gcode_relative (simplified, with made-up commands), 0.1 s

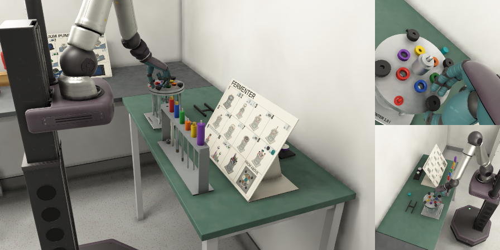R 373 279 198, -1 0 -100, 99 11 -1, 32, tips 15 23 125, 23 70 126, 6 70 125, -10 40 66, -21 39 60. Base. Camera 75 -1169 711, 26 86 -43, 96 -28 0

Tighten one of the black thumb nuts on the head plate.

G91 G1 X-0.8 Y0.1 Z-0.1 A0.0 B0.0 C0.0 S31.9
